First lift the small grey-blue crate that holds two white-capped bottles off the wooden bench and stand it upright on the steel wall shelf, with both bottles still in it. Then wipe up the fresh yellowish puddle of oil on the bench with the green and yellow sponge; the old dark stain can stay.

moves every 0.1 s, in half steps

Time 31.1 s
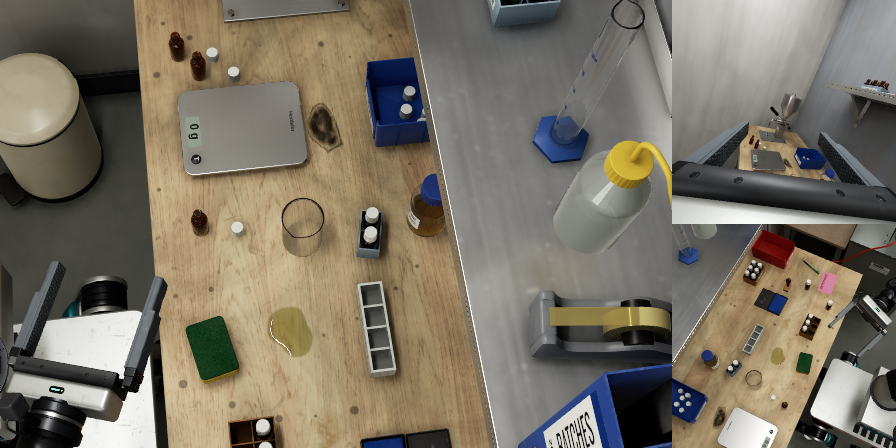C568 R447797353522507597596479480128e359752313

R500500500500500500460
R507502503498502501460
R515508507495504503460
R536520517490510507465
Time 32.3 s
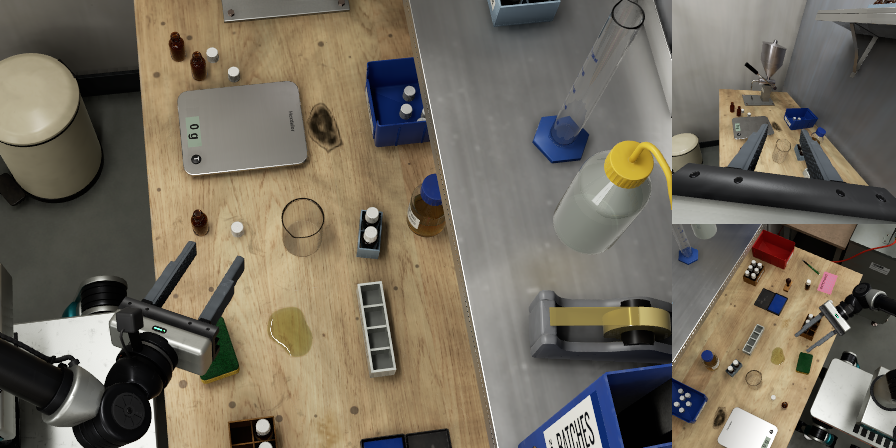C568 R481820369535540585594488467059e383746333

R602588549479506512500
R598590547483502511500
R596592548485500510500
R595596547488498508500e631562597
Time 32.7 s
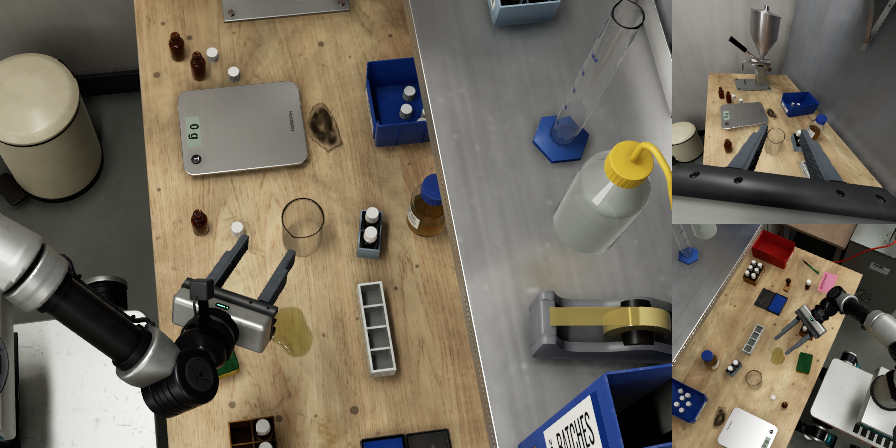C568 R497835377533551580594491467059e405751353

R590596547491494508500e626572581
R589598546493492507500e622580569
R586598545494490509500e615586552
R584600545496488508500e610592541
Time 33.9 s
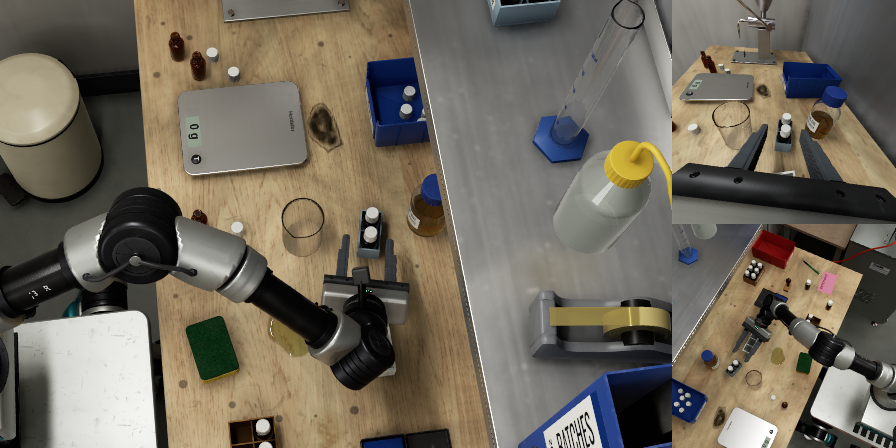C568 R534881398507556583600500492059e456798366

R512514507
R506504501
hold
hold
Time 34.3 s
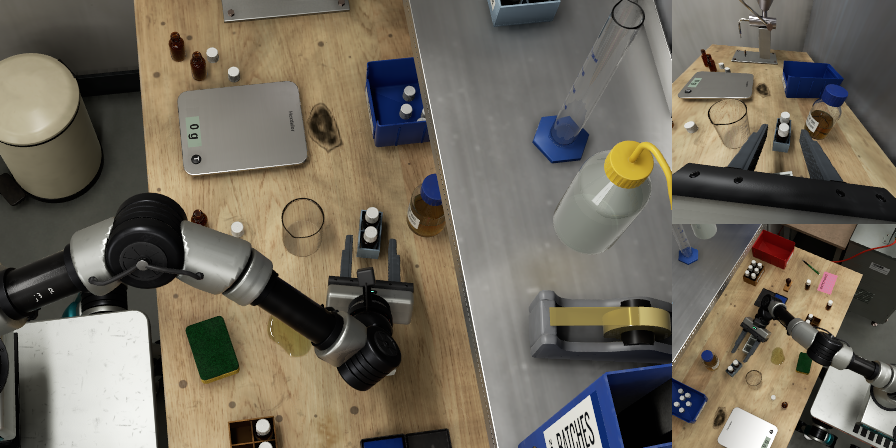C568 R535882398506556583600500493059e458802366

R501500502
R501510509
R501522519
R503546537
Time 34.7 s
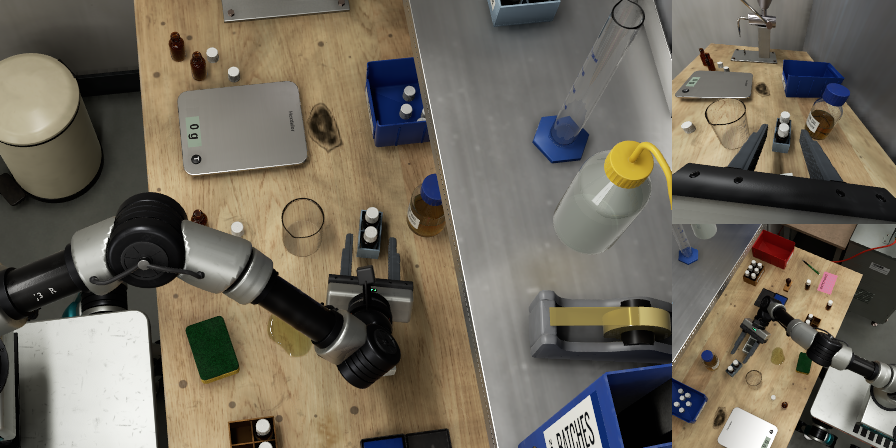C568 R535884400506556583600500493059e458802366

R503564551
R504574555
R503572551
R503558539e506540520
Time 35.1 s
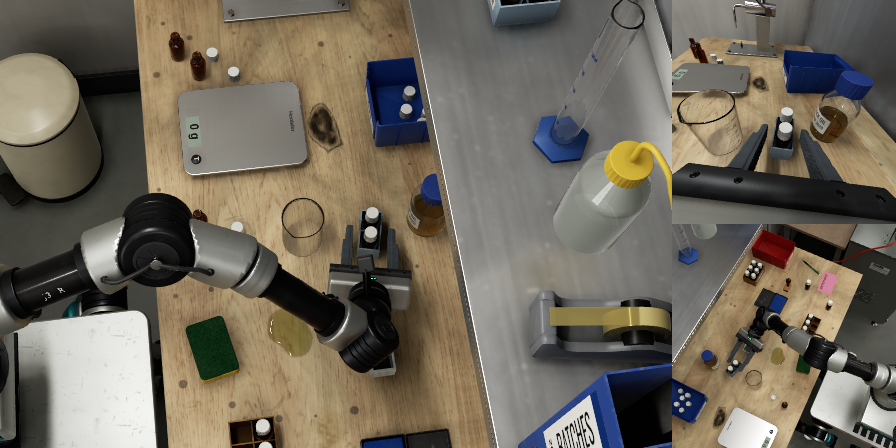C568 R536896408506556583600500493059e460809369

R502542528
R502524513
hold
hold
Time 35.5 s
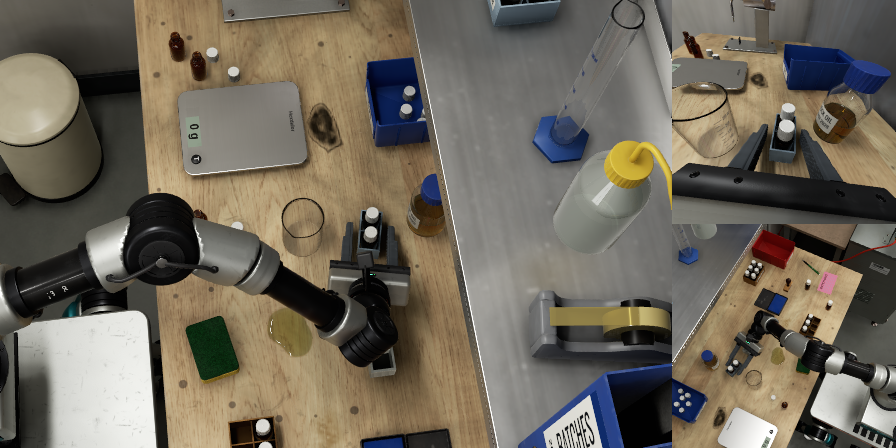C568 R536900411506556583600500493059e460813371

R500502500500500500469
hold
R500500500
hold
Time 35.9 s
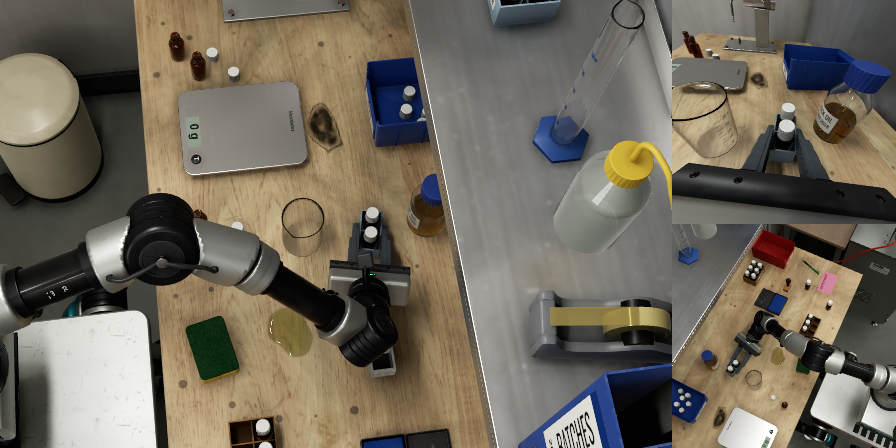C568 R536900411506556583600500493037e460813371

R500498500
R499488498
R498476494
R497454475
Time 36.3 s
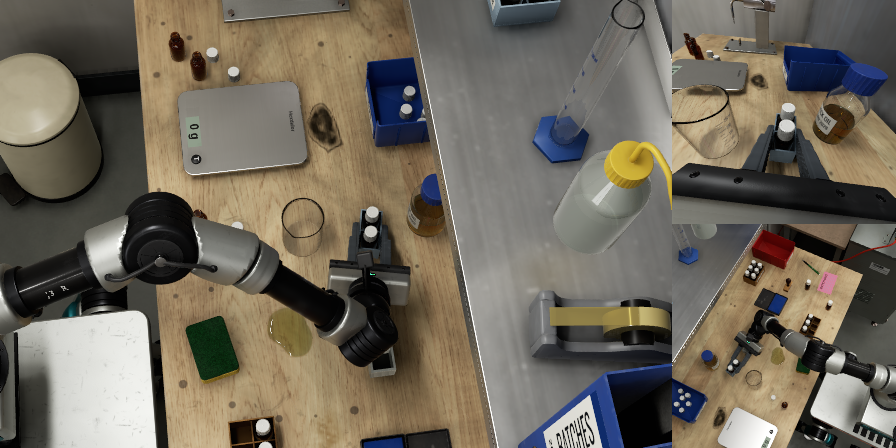C568 R536898410506556583600500493037e460812371

R497436456
R497424439
R495424436e491456477
R494440446
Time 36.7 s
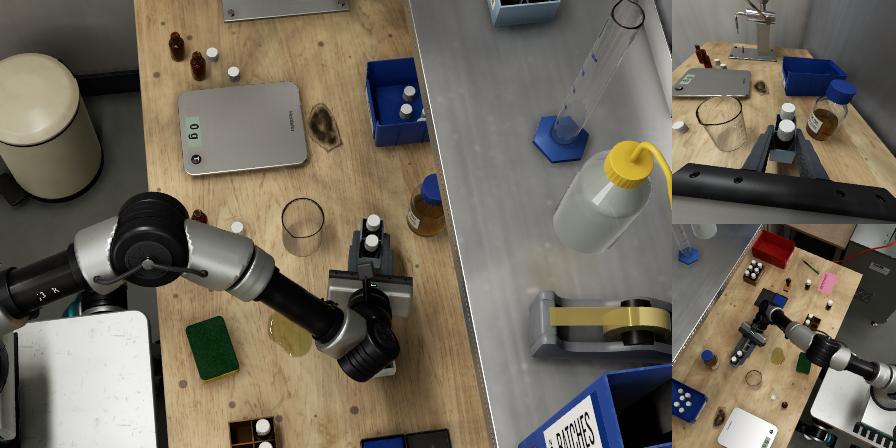C568 R536886401506556583600500492037e458804367

R496458462
R498476479
hold
hold
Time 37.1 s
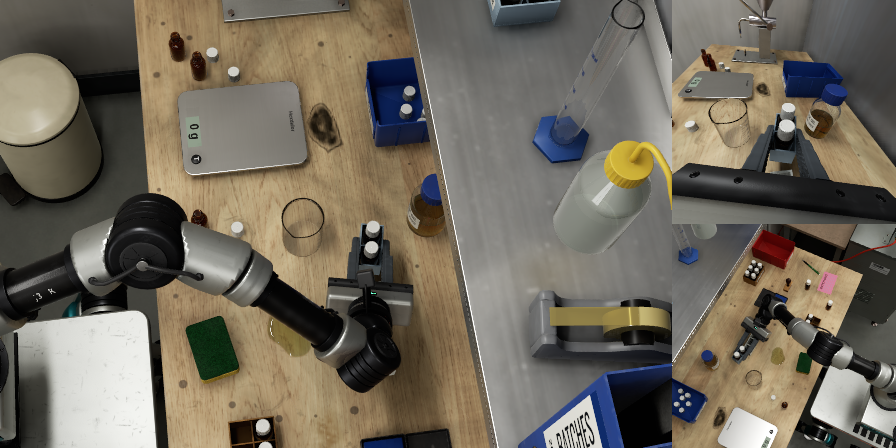C568 R535882397506556583600500493037e458802366

hold
hold
R500496500
R500482500e500482500
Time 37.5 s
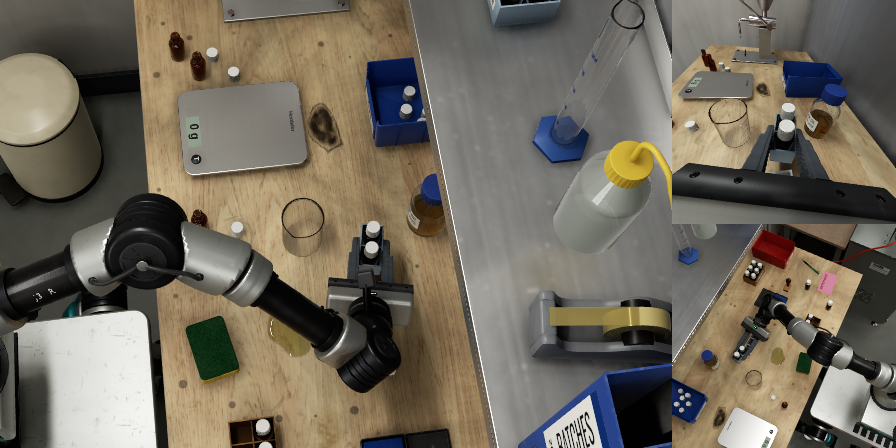C568 R535882397506556583600500493037e458802365

R500464500e500464500
R500444500e498446501
R500436500e497438499
R500434500e497438499
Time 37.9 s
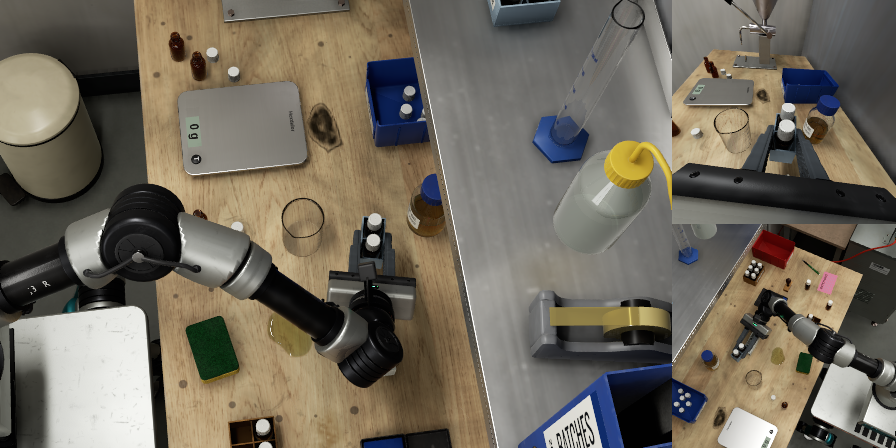C568 R535873397506556583600500493037e458794366

R500438500e497440499
R499448498e500448500
R500464500e503458501
hold
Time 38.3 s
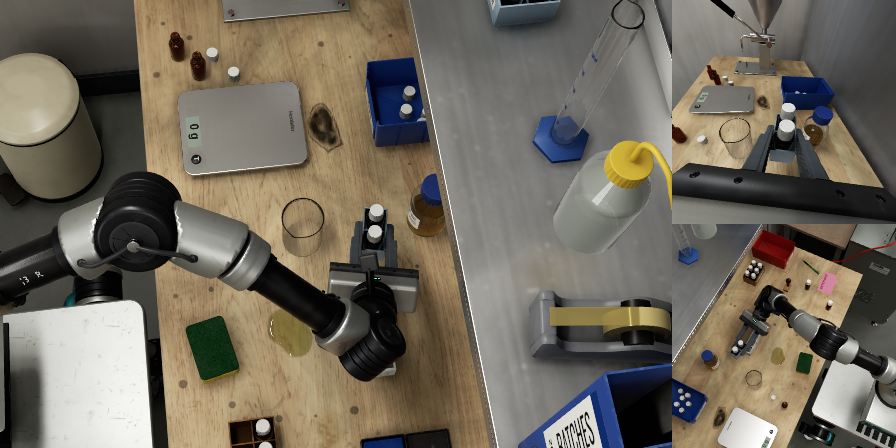C568 R535865397506556583600500493037e458785366

R500494500
hold
hold
R499484498500502500500
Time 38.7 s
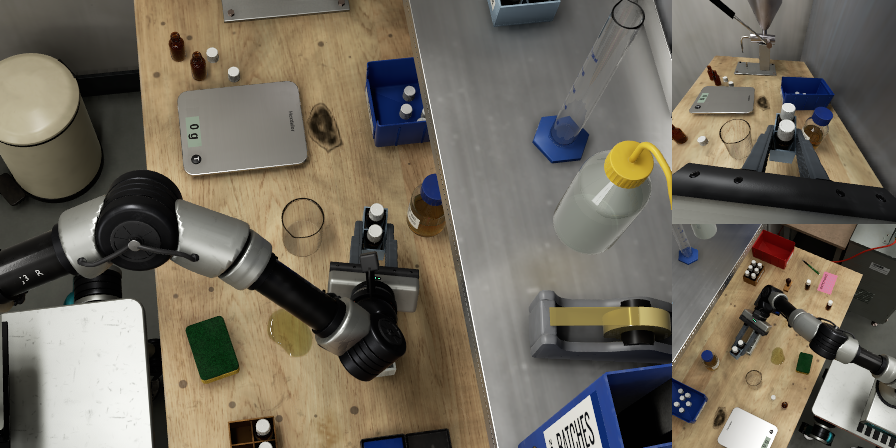C568 R535864397506556583600500493037e458784365

R496468498500504500500
R492436498500510500500
R488406496500514500500e454426514
R483380497500518500500e440408515
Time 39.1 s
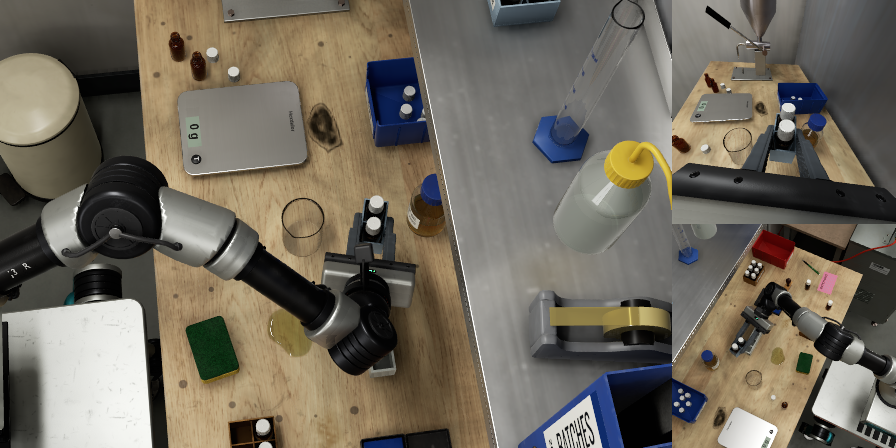C568 R534853397511556582599500487036e454776367

R481364496500518500500e429402512
R481358494500520500500e422402507
R481356494500522500500e417406503
R481356494501522502500e414412498
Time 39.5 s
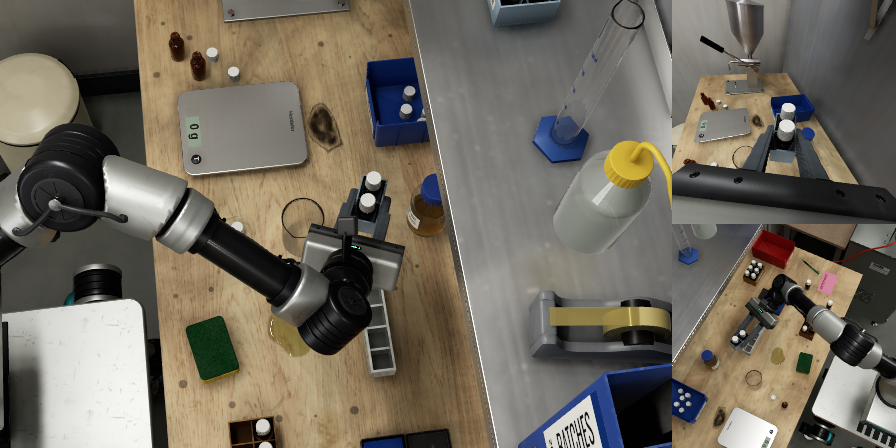C568 R531830396521556580597500475036e441760368

R481354494501522502500e413418494
R481354494500520500500e413424489
R481356494500520500500e411430486
R481356494500522500500e412436480
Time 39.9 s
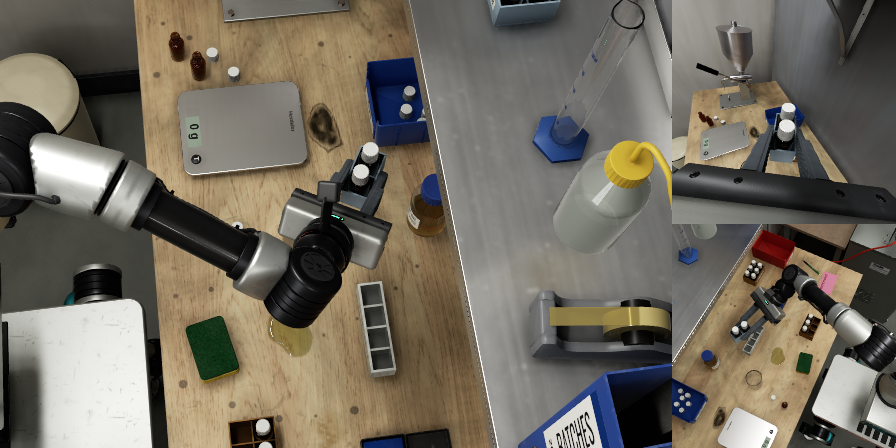C568 R528806395531556577593500463036e426747367

R482356491500522500500e412444478
R482354491502522499500e415450475
R480354492502522499500
R481356494502522499500
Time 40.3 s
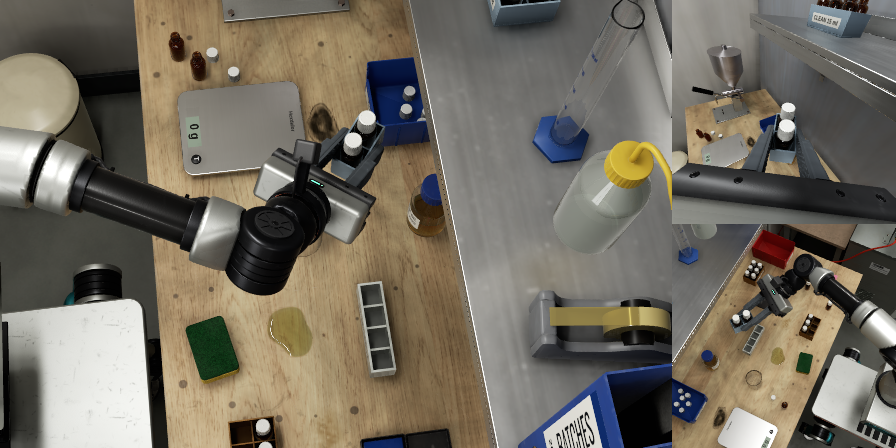C568 R525782394540556572587500451036e412738363

R483356492500522500500
R491354494500524500500
R503356493500528500500e462486490
R524364496502536499500e484498509
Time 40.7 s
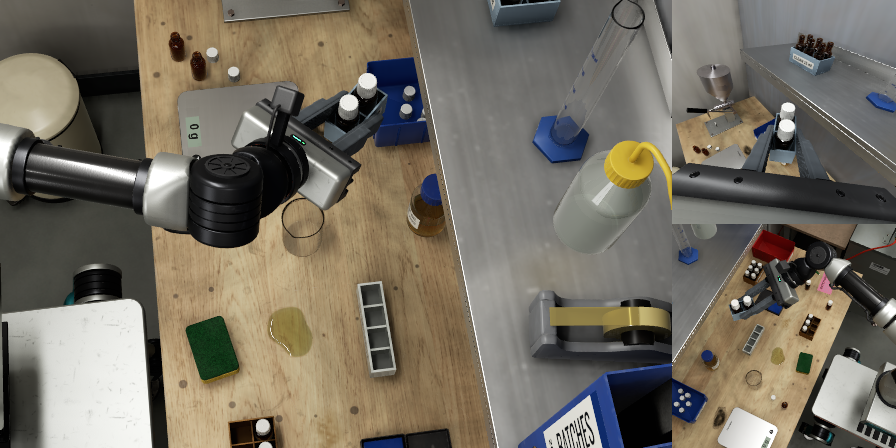C568 R523758392550557565579500439037e402733359

R548380499502542499500
R573406501502548499500
R592432503502550499500
R604458504502550499500
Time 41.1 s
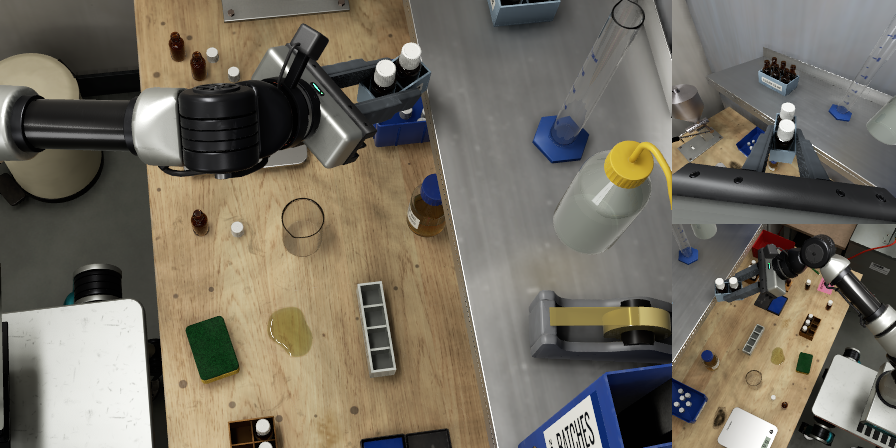C568 R535742392566557549560500420037e407736365

R614476504501550497500
R618494506501548497500
R617508508501544497500
R594526506501534497500
